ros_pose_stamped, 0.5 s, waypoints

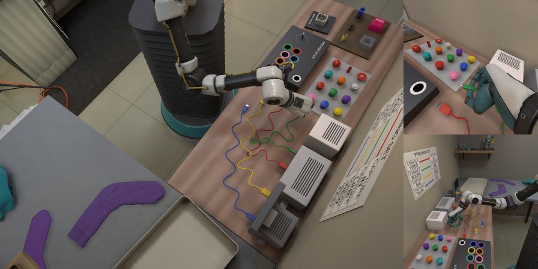R 546 -331 57, 8 42 -91, 99 -17 0, 1, tips 18 35 106, 19 56 108, 7 45 63, -10 42 56, -22 42 51. Base. Camera 369 -938 1012, -17 39 -91, 97 22 -9
pose: {position: {x: 0.5463, y: -0.3313, z: 0.0570}, orientation: {x: -0.746, y: -0.629, z: -0.168, w: 0.139}}
gripper: {position: 0.0010}
thumb: {thumb_x: 0.0178, thumb_y: 0.0346, thumb_z: 0.1061}
index: {index_x: 0.0186, index_y: 0.0562, index_z: 0.1084}
middle: {middle_x: 0.0065, middle_y: 0.0449, middle_z: 0.0626}
ring: {ring_x: -0.0104, ring_y: 0.0421, ring_z: 0.0561}
little: {little_x: -0.0219, little_y: 0.0418, little_z: 0.0506}
base: {forward: 0.0000, left: 0.0000, turn_left: 0.000}

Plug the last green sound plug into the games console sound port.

pose: {position: {x: 0.5412, y: -0.3502, z: 0.0932}, orientation: {x: -0.855, y: -0.470, z: -0.194, w: 0.100}}
gripper: {position: 0.0000}
thumb: {thumb_x: 0.0188, thumb_y: 0.0426, thumb_z: 0.1031}
index: {index_x: 0.0202, index_y: 0.0482, index_z: 0.1033}
middle: {middle_x: 0.0066, middle_y: 0.0449, middle_z: 0.0625}
ring: {ring_x: -0.0102, ring_y: 0.0429, ring_z: 0.0553}
little: {little_x: -0.0215, little_y: 0.0418, little_z: 0.0504}
base: {forward: -0.0001, left: -0.0005, turn_left: 0.000}
